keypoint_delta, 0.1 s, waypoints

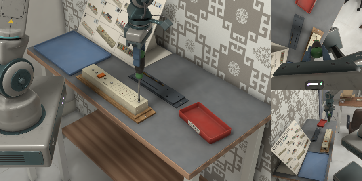R 1 727 1129, -2 100 1, -35 0 -94, 31. Base. Camera 951, -1 60 80, 100 1 0

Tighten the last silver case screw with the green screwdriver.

R498504501523500470483500528 B500500500
